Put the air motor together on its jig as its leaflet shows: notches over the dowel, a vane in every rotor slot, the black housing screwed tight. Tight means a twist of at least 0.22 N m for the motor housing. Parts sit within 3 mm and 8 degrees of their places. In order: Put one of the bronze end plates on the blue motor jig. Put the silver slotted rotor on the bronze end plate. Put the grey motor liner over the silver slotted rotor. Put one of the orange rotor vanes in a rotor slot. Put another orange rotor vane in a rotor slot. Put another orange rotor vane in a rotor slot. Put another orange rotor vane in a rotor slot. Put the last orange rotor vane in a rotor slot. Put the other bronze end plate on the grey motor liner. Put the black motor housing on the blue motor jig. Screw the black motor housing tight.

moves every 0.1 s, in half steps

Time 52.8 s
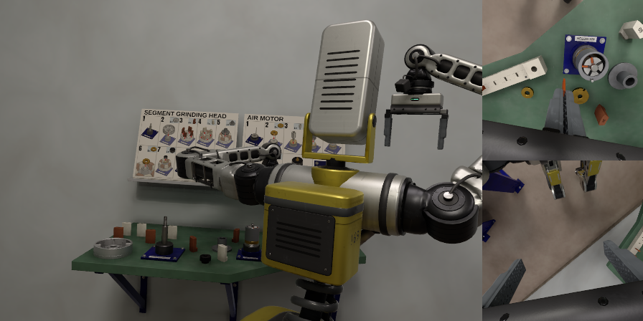C504 R606500471500600500419500559110e651478426 L523564559501600501404501529002e456524533

L441494487500522503500
L468504494500512503500
L489504498
hold
L500500500500500500500
hold
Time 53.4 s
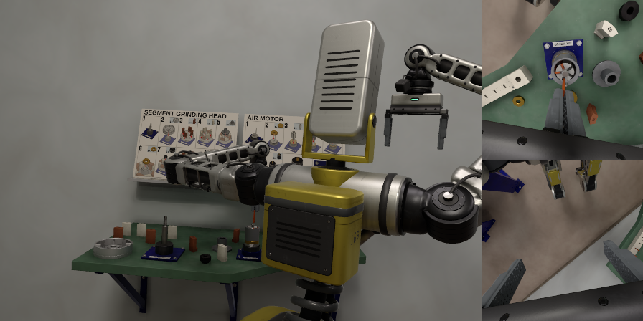C504 R606500471500600500419500559110e651478426 L515563557500600501408500539002e451527528

L500506500
L500518500
L500522500
L500516500
L501512502
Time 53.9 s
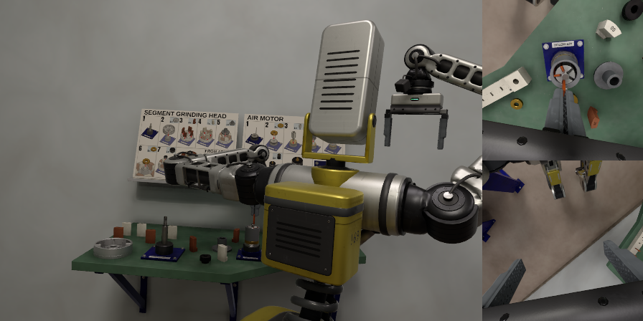C504 R606500471500600500419500559110e651478426 L515567557500600501408500538002e451527527

L501516502
L500520500
L500522500
L500520500
L500516500
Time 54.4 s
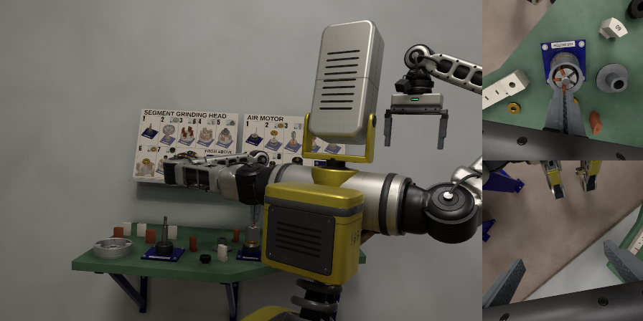C504 R606500471500600500419500559110e651478426 L515573557500600500408500538002e450528527

L500512500
L500506500
L500502500
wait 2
L500500500499500498510
L500500500499500498507
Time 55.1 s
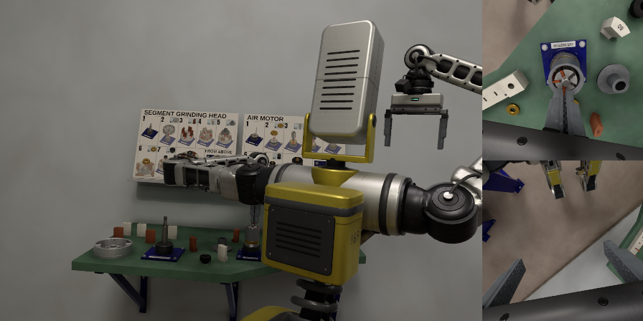C504 R606500471500600500419500559110e651478426 L515574557501600500408501538006e450528526

L500500500500500500500
hold
L500488500
L500462500500498500500
L522462506500490500500
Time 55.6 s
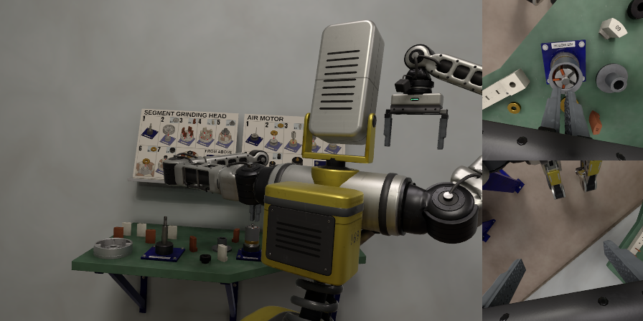C504 R606500471500600500419500559110e651478426 L515570557501600500407501538008e450528527

L559490513500478500500
L587516520500470500500e563466558
L594526523500468500500
L594526523500468500506
L594530520500468500500
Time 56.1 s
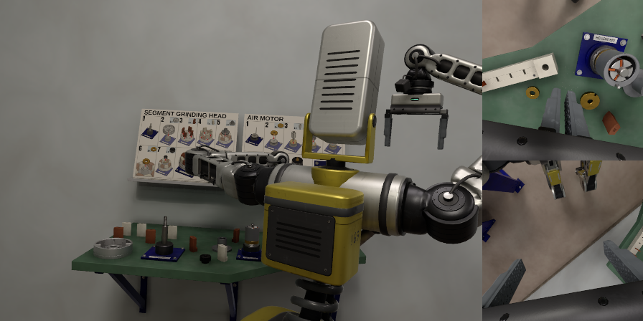C504 R606500471500600500419500559110e651478426 L536573562500600500401500513014e467520541

L594530520500468500500
L594530523502468499500
L594530523500468497500
L594530523500470497500e593492526
L594528523502470499500e597498520
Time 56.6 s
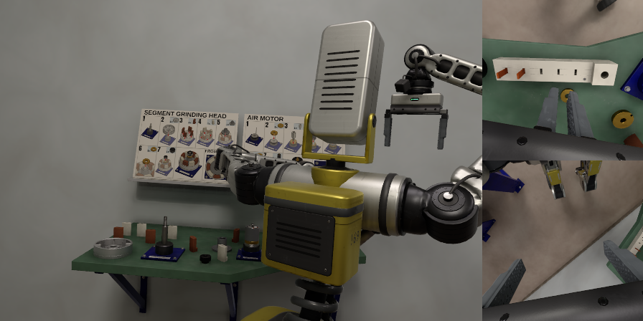C504 R606500471500600500419500559110e651479426 L561581568500600500401500484014e491518551

L594526523502470499500e595506514
L573532518500474500500
L539538509500484500500
L512534503
L501516502500498497500
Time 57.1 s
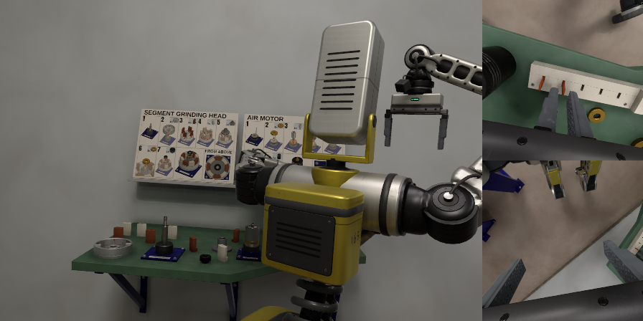C504 R606500471500600500419500559110e651479426 L576589572499600500406499466014e508521554

hold
hold
hold
L500500500500500500486
hold
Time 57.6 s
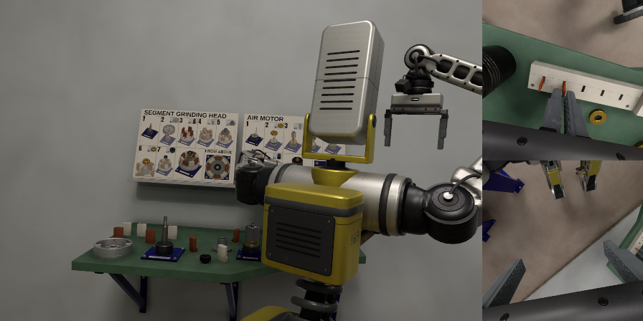C504 R606500471500600500419500559110e651479426 L576590572500600500406500465006e507521554

hold
hold
L500486500
L500462500
L486442498502496499500
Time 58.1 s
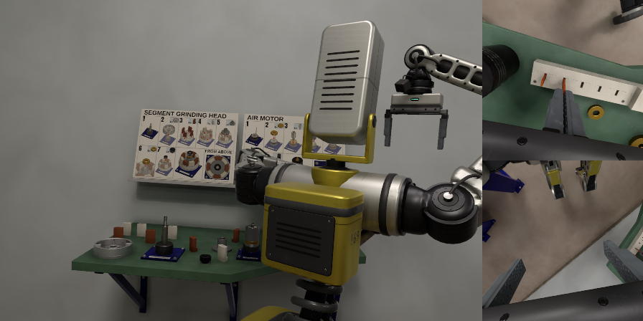C504 R606500471500600500419500559110e651479426 L576584572500600500406500465002e507520553

L461436491500490500500
L438442486500484500500
L420452482498482501500
L409460478498482501500
L406464477498482501500
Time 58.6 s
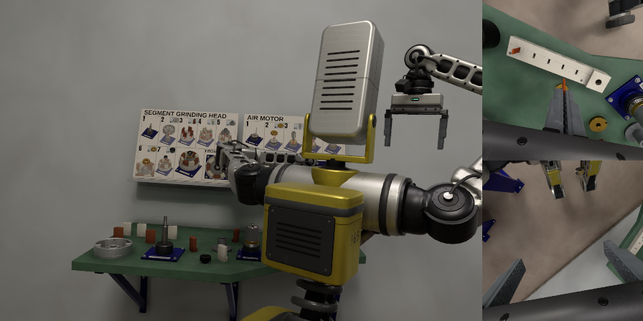C504 R606500471500600500419500559110e651479426 L556570567501600500413501452002e489515550

L405464478498482501500
L406464480498484501500
L406464477498484501500
L406464477500482503500
L405464478500482503500
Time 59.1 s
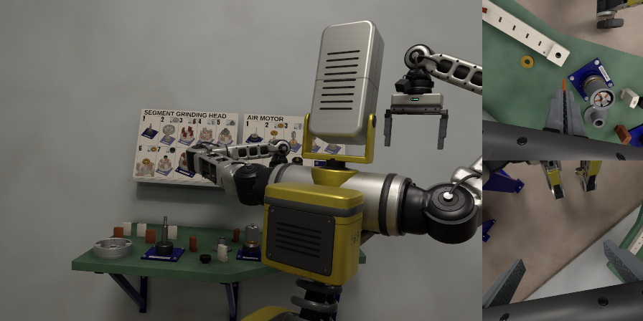C504 R606500471500600500419500559110e651479426 L531561561500600500421500438002e466518540

L406464480498482501500
L409478480498480501500
L413502480500478500500
L434524484498480501500
L467538492498486501500
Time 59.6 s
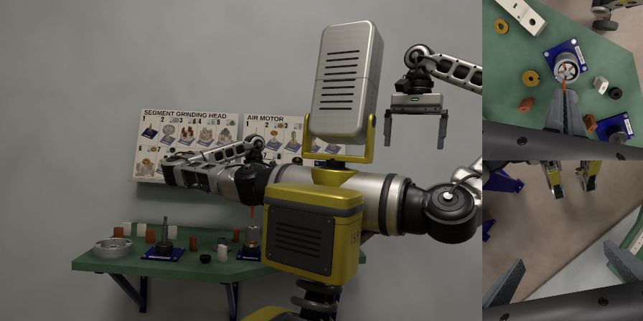C504 R606500471500600500419500559110e651479426 L510560556501600500434500425002e450528526

L490536497
hold
L500504500
hold
hold
L500510500
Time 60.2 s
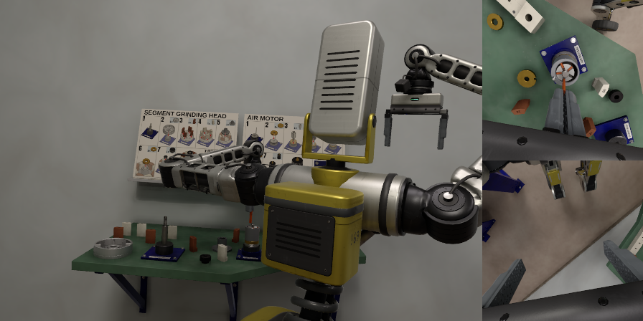C504 R606500471500600500419500559110e651479426 L510564556500600499435500424002e448529524

L500520500
L500520500
L500514500
L500514500
L500520500
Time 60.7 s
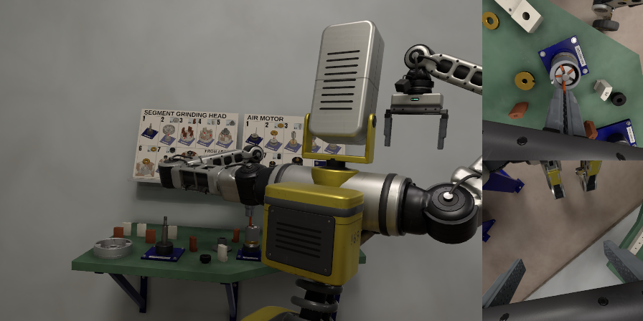C504 R606500471500600500419500559110e651479426 L510568556500600499435500424002e448530523

L500526500
L500528500
L500526500
L500522500
L500514500
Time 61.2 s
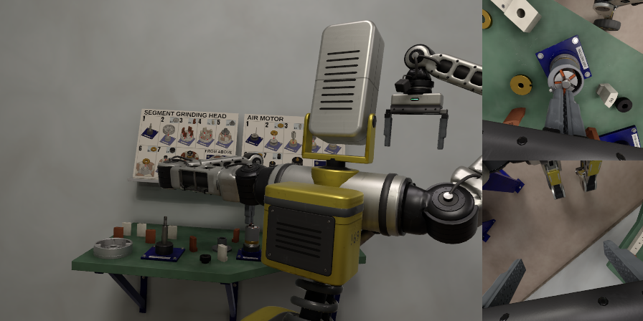C504 R606500471500600500419500559110e651479426 L510575556500600499435500424002e447530522

L500508500
hold
hold
hold
L500500500500500500510
L500500500500500500507
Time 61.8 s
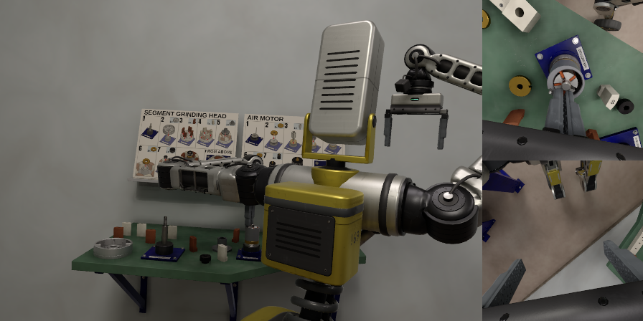C504 R606500471500600500419500559110e651479426 L510576556500600499435500424011e447531522

hold
hold
L501486502
L501460502
L525458507500506500500
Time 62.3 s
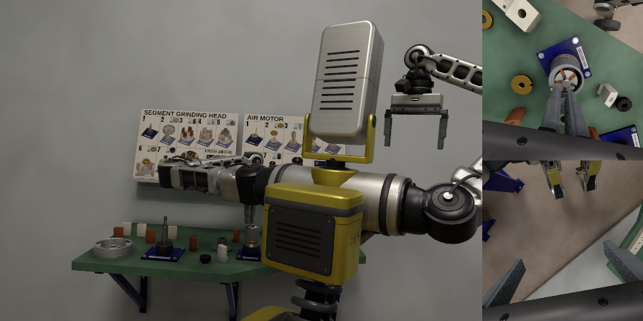C504 R606500471500600500419500559110e651479426 L510572556500600499435500424008e447530523

L563484515500514500500
L591508522500518500500e560460565
L599518524500518500500e570454565
L599518524502518499506
L598518525502518499500
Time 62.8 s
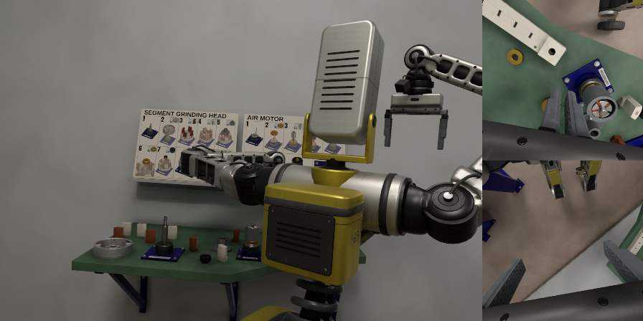C504 R606500471500600500419500559110e651479426 L532573562500600500424500435014e464520539

L599518524500518500500
L599518524500518500500
L599518524502518499500
L599520524502518499500
L601520525502518499500
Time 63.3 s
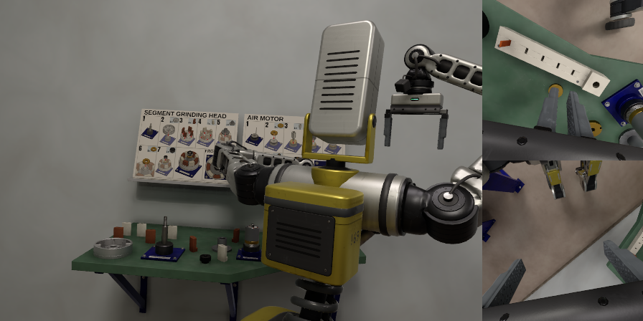C504 R606500471500600500419500559110e651479426 L559578568499600500414499448014e489516550

L599518526500520497500
L595522524500520497500e600506511
L591530522502520499500e597510503
L567540517502516499500
L533546511
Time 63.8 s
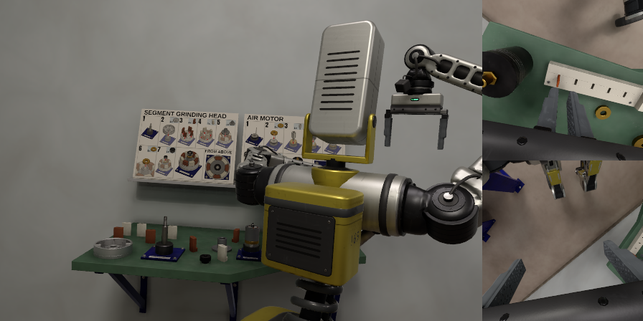C504 R606500471500600500419500559110e651479426 L583585574500600500407500464014e514519553

L508536504502504499500
L500518500
hold
L500500503500500500500
hold
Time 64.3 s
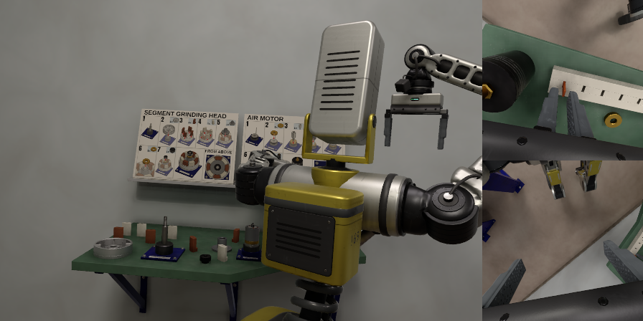C504 R606500471500600500419500559110e651479426 L584590575500600500406500466014e516521553

L500500500
L500500500500500500486
L500500500
hold
hold
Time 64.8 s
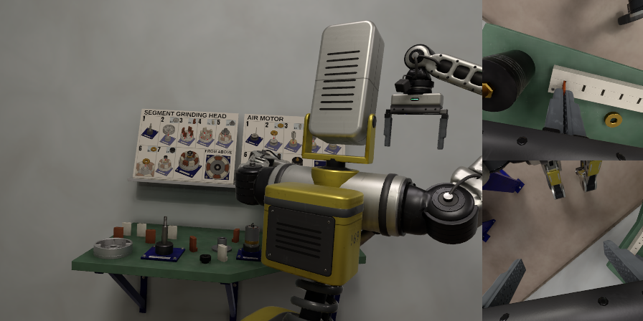C504 R606500471500600500419500559110e651479426 L584590575500600500406500466002e516521553

L500486500
L500460500
L488436497500484500500
L467424489500454500500
L443434483500436500500
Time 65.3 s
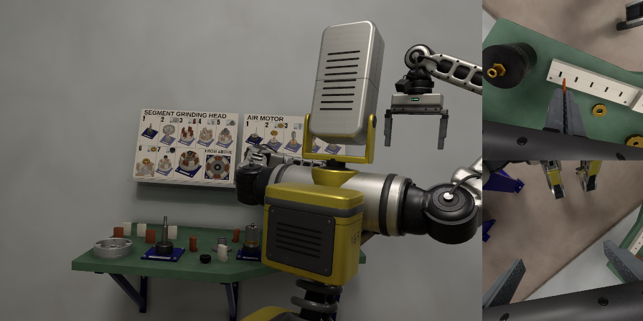C504 R606500471500600500419500559110e651479426 L581578574500600500413500451002e512516553

L418458473500434500500
L403476470498436501500e399482487
L399482467498438501500
L399484467498438501500
L399484467498438501500
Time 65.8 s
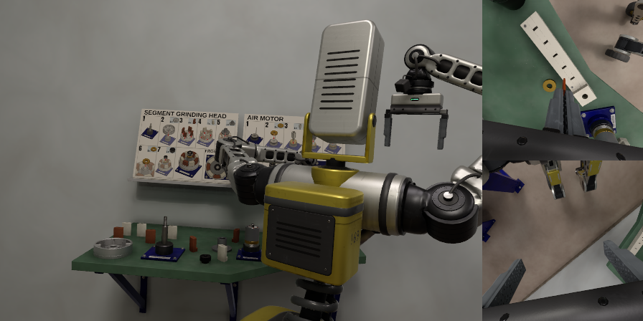C504 R606500471500600500419500559110e651478426 L556570566500600501455501411002e485512549

L397484469498438501500
L397484469498438501500
L397482469498438501500
L397482469498438501500
L399484467498438501500
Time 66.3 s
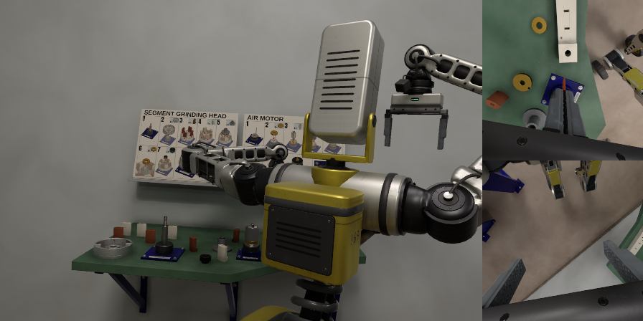C504 R606500471500600500419500559110e651478426 L528565557500600500512500401002e460520536

L400484469498438501500
L414490474498446501500
L440502482500462503500
L468508491500478503500
hold
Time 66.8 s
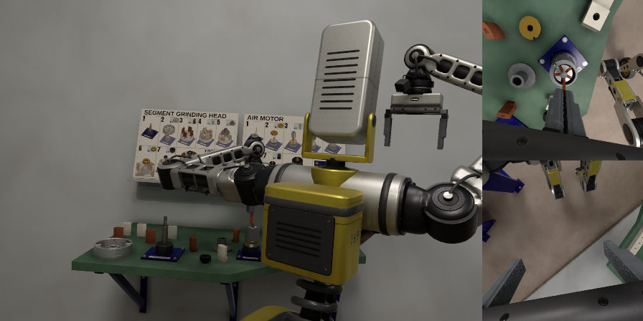C504 R606500471500600500419500559110e651478426 L510563551500600500551500414002e447531523

L497502500500498500500
hold
hold
L498510501
L498520501
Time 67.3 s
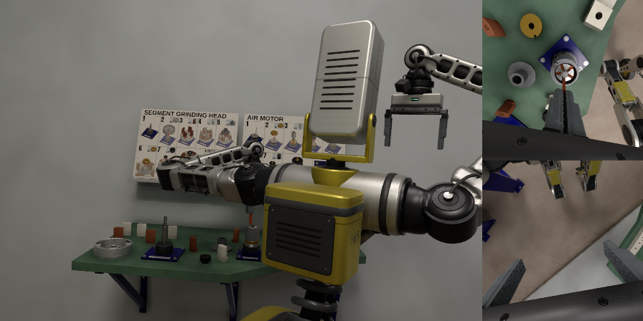C504 R606500471500600500419500559110e651478426 L509564551500600500552500415002e447531522

L499520498
L500514500
L500514500
L500520500
L500526500e499510496
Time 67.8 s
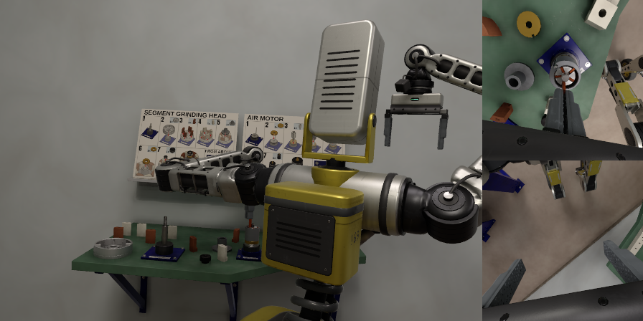C504 R606500471500600500419500559110e651478426 L509569551500600500552500415002e446532521

L500528500e500508497
L500526500e499506496
L500524500e500504497
L500514500
L500506500
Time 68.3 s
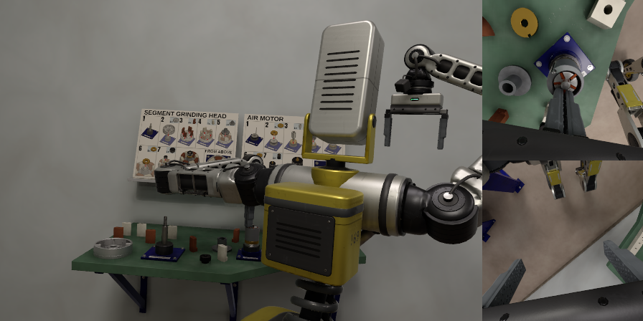C504 R606500471500600500419500559110e651479426 L509576551500600500552500415002e445534520

hold
hold
hold
L500500500501500502510
L498500501501500502507
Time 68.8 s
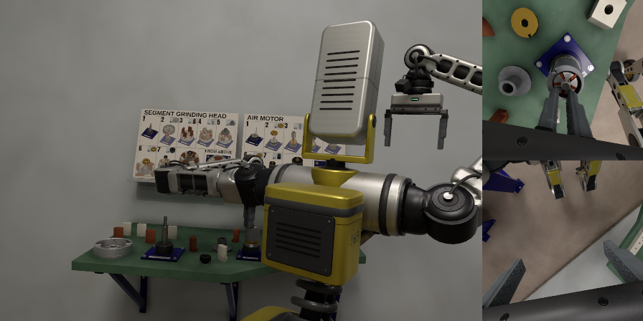C504 R606500471500600500419500559110e651479426 L509576551499600501552501415012e445534520

hold
L500500500
L500486500
L501458502499498498500
L505454521500478497500
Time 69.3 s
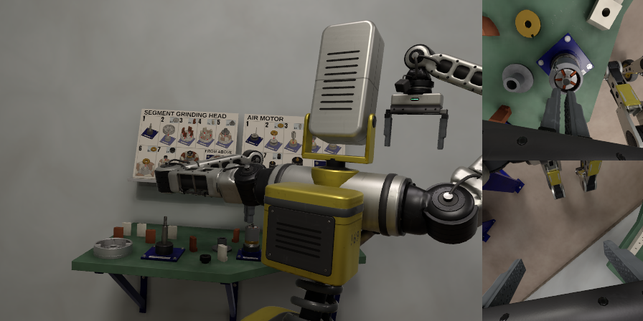C504 R606500471500600500419500559110e651479426 L509570552500600500554500416008e446533521

L513478555505442494500
L518504579508418491500
L517516587511412492500
L514532584512416493540
L512556578512426496540
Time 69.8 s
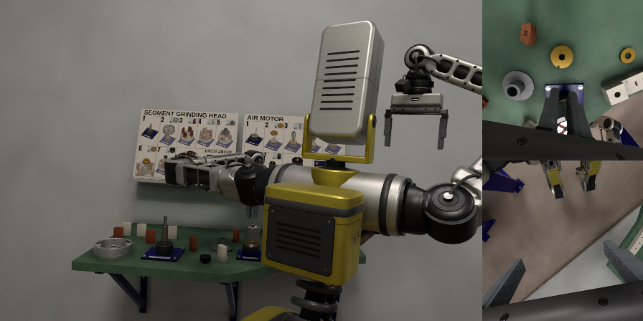C504 R606500471500600500419500559110e651479426 L513574572503599510596500474028e451528527

L511580562510448497540
L507596540506474498523
L503594520502490499500
L500574510e512498509
L499546506e509496506
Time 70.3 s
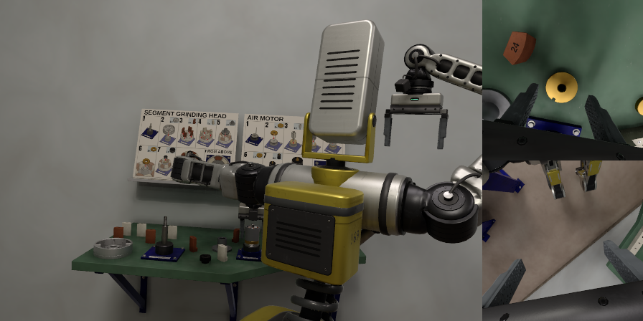C504 R606500471500600500419500559110e651478426 L514596580501599513600500492066e455527533

L500520503e504498502
Le499500496
hold
hold
hold
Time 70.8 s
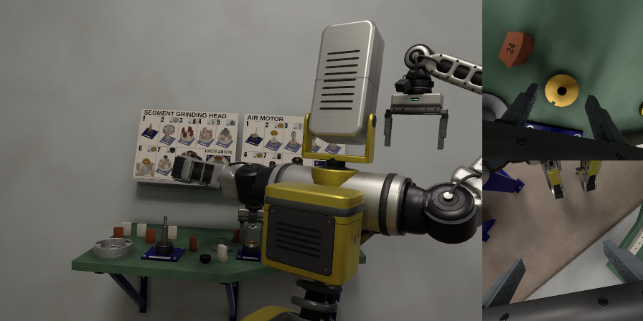C504 R606500471500600500419500559110e651479426 L514597580501599514600500492066e456527533

L498510501
L500520503
L500524503
L500520503
hold
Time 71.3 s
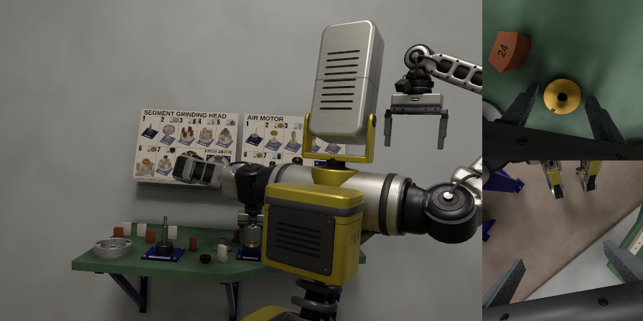C504 R606500471500600500419500559110e651478426 L514602581501599514600500492066e457527534

hold
hold
L500500500500500500460
L500500500500500500460
L500500500500500500460
L500500500500500500490
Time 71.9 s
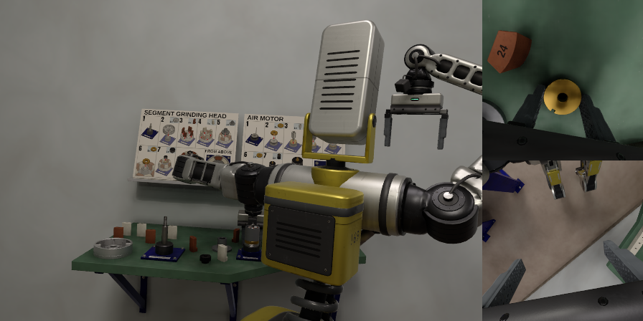C504 R606500471500600500419500559110e651478426 L514602581501599514600500492049e457527534

L500486497500500500490
L500458497500500500490
L500426493
L501404487
L499402481500516500500
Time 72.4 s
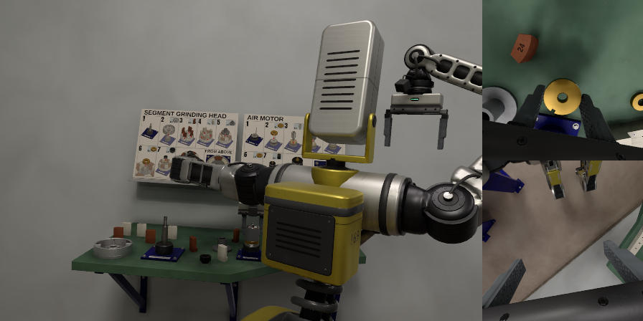C504 R606500471500600500419500559110e651478426 L514588580501599514600500492049e454527531

L498412474500544500500
L500432470500566500500
L502456469501582502500
L501476472500588503500
L501484472498590501500
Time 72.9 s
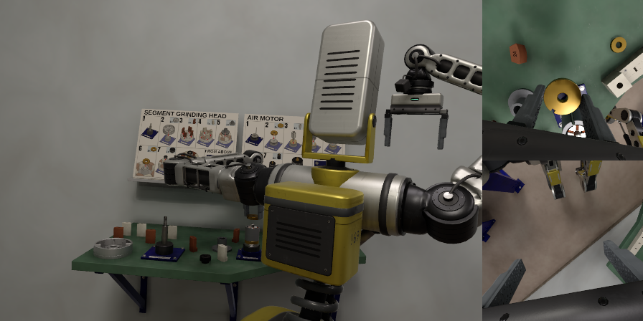C504 R606500471500600500419500559110e651479426 L514572572508599511576501436049e450528527

L501488472499592498500
L499492471500592500500
L499496471500590500500
L500498473500590500500
L499498471500592500500
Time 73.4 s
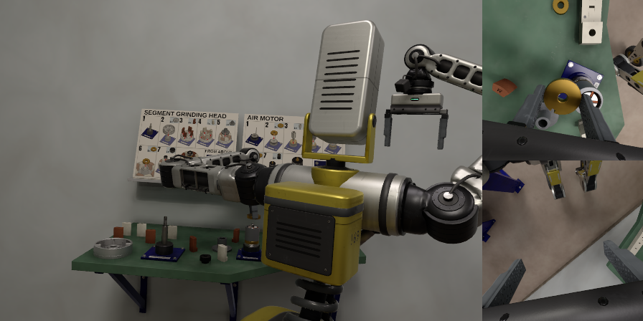C504 R606500471500600500419500559110e651478426 L514570564514599500502500400049e448530524

L499498471498592501500
L497498472500590500500
L497498472500590500500
L497498472500590500500
L497498475501590502500
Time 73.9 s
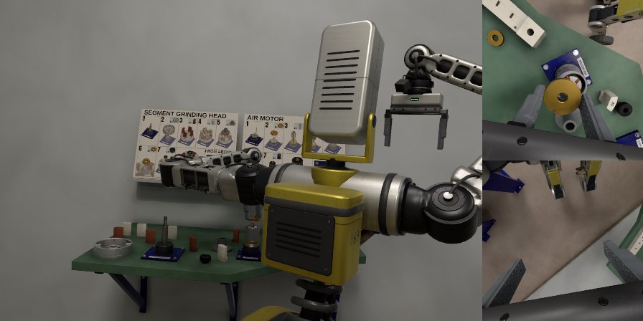C504 R606500471500600500419500559110e651478426 L513570557509599490426500433049e448529524

L496502478500578500500
L498510484500554500500
L498512491500530500500
hold
hold
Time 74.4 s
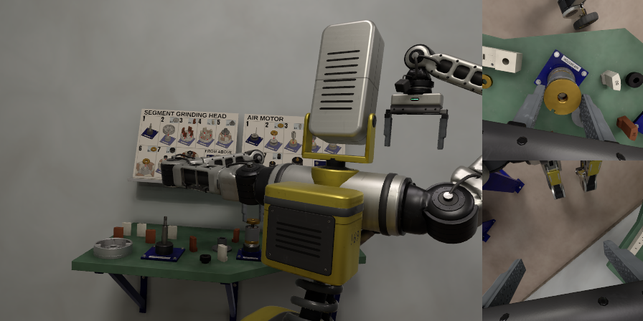C504 R606500471500600500419500559110e651478426 L513572553504599487404500471049e449529525

hold
L500504500
L500508500500500500500
L500510500
L500510500
